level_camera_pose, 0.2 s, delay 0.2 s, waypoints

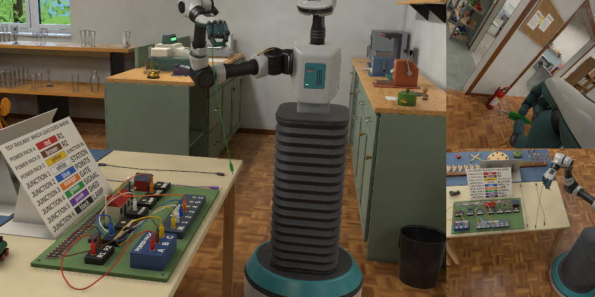R -1 146 1931, 27 92 -30, 59 -40 -70, 1, tips 18 35 106, 19 56 107, 6 45 63, -10 43 56, -22 42 50. Base. Camera 1416, 1 26 96, 100 -2 0
R500536733527592470559460430001t500500500i500500500m500500500r500500500l500500500 B500500500

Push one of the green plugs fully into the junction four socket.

R500536733527592470559460430000t501508496i501493496r500499500l501500500
